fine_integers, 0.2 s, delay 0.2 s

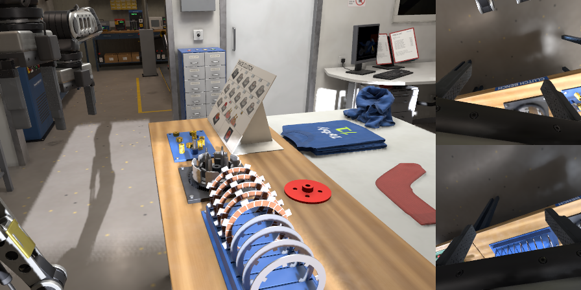R 325 -294 322, 3 -5 -100, 15 99 -5, 110. L 323 -25 231, 0 0 -100, 45 89 0, 110. Base. Camera 497 -864 468, 19 91 -37, 98 -21 -2
32464,-29412,32158,2276,30988,-812,11000,32283,-2520,23130,7231,30532,-18,11000,0,0,0

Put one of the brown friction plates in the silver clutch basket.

29574,-33594,27453,2931,31112,-522,11000,32255,-2541,23148,7233,30533,-4,11000,-1,0,0
